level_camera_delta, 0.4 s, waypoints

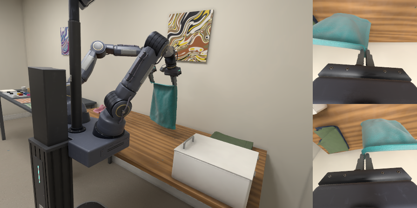R 138 124 1188, 28 91 31, -74 0 67, 5. L -27 124 1336, 28 91 32, -74 0 67, 5. Base. Camera 550, 2 23 97, 100 -8 0

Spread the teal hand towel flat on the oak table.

R501500499500500500501 L500500500500500500499 B487444465
